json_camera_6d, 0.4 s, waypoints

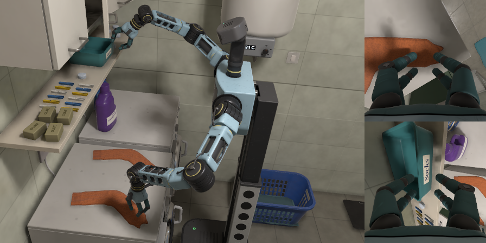R -335 -407 1785, -71 53 47, 69 65 32, 40, tips 19 -28 130, 19 27 130, -19 27 130, -19 -28 130. L -197 389 1532, -6 82 56, 68 45 -58, 30, tips 19 23 130, 19 -23 131, -19 -23 131, -19 24 131. Base. Camera 2106, 6 -83 -56
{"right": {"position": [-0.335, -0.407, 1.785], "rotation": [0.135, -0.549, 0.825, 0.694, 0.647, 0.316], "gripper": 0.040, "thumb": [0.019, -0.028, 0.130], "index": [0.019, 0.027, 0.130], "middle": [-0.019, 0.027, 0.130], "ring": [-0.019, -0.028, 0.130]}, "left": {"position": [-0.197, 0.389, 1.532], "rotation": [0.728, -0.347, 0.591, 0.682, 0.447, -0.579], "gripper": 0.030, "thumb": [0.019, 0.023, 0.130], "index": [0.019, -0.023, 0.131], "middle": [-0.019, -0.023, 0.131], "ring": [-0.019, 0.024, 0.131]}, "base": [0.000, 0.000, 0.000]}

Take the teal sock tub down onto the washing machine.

{"right": {"position": [-0.335, -0.406, 1.784], "rotation": [0.135, -0.549, 0.825, 0.694, 0.647, 0.316], "gripper": 0.046, "thumb": [0.019, -0.031, 0.130], "index": [0.019, 0.031, 0.132], "middle": [-0.019, 0.031, 0.132], "ring": [-0.019, -0.031, 0.132]}, "left": {"position": [-0.197, 0.389, 1.532], "rotation": [0.728, -0.345, 0.592, 0.683, 0.440, -0.584], "gripper": 0.032, "thumb": [0.019, 0.024, 0.131], "index": [0.019, -0.024, 0.131], "middle": [-0.019, -0.024, 0.131], "ring": [-0.019, 0.024, 0.131]}, "base": [0.000, 0.000, 0.000]}
